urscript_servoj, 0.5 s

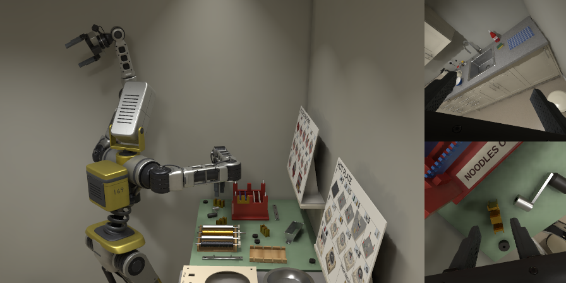R joints 90 27 -92 86 -89 87 133, 486 -99 937, -1 1 -100, -96 -28 1, 44. L joints 150 -9 11 43 15 104 119, -21 277 1624, -78 47 -42, 59 31 -75, 110. Torso joints 408. Base. Camera -906 -1544 1806, 65 70 -29, 73 -68 -1
servoj([1.5641, 0.4676, -1.6134, 1.5039, -1.5603, 1.5229, 2.3183]) # right
rq_move(152) # right
servoj([2.6143, -0.1547, 0.1928, 0.7506, 0.2587, 1.8153, 2.0820]) # left
rq_move(0) # left
set_torso([0.408])
set_base([0.000, 0.000, 0.0000])

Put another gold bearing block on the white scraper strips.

servoj([1.4935, 0.4527, -1.6525, 1.4896, -1.6241, 1.4537, 2.3249]) # right
rq_move(175) # right
set_base([0.000, 0.000, -0.0002])
